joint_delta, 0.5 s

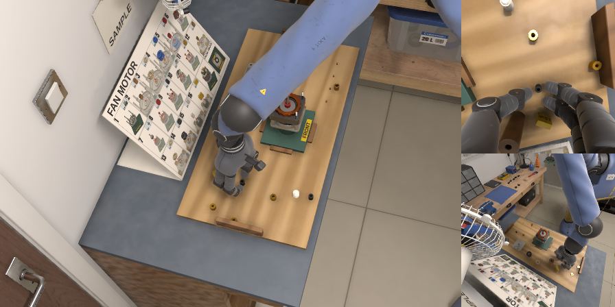R joints -37 132 7 97 -49 28 96, 712 -640 36, -1 0 -100, 87 49 0, 19, tips 0 -21 177, 15 20 178, -15 20 178. Torso joints 572. Base. Camera 862 11 1330, -11 -49 -87, -92 37 -10

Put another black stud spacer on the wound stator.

R500499500500501499500489t500506500i500495500m500495500 B500500500
